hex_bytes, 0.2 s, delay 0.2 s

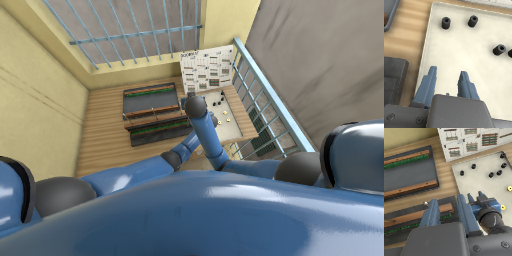R -9 517 410, -9 71 70, 99 0 13, 32. L 77 782 499, -13 71 69, 98 0 19, 37. Base. Camera 848, 0 90 44, 100 0 0

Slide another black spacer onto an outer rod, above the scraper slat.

800800800800800800A9E80080080080080080099E966753862
